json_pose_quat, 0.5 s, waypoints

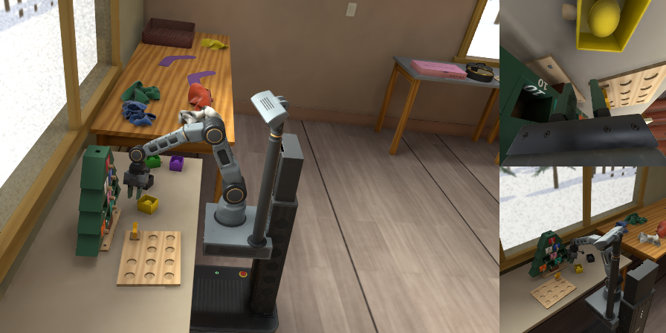R 499 85 111, 5 31 -95, -99 14 -1, 26. Base. Camera 221 1678 1261, -11 -85 -51, -99 5 13
{"arm": {"position": [0.499, 0.085, 0.111], "rotation": [0.122, -0.647, 0.746, 0.101], "gripper": 0.026}, "base": [0.000, 0.000, 0.000]}

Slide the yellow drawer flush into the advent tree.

{"arm": {"position": [0.498, 0.051, 0.110], "rotation": [0.067, -0.838, 0.532, 0.101]}}
